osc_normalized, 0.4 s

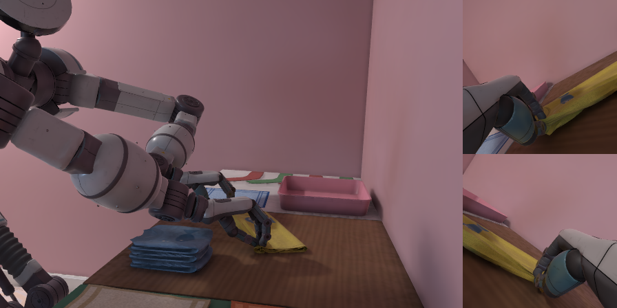R 841 -38 26, 50 28 -82, 73 38 58, 0, tips 22 54 151, 30 66 153, 6 68 154. L 696 191 38, 50 27 -82, -73 -38 -57, 0, tips 22 -52 151, 30 -71 154, 6 -70 153. Base. Camera 1053 -1128 401, -25 96 -14, 97 26 3

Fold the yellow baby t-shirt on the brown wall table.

[-0.043, -0.022, -0.011, 0.000, 0.000, 0.000, 1.00, 0.000, 0.000, 0.000, 0.000, 0.000, 0.000, 0.000, 0.000, 0.000, -0.043, -0.023, -0.034, 0.000, 0.000, 0.000, 0.99, 0.000, 0.000, 0.000, 0.000, 0.000, 0.000, 0.000, 0.000, 0.000, 0.000, 0.000, 0.000]
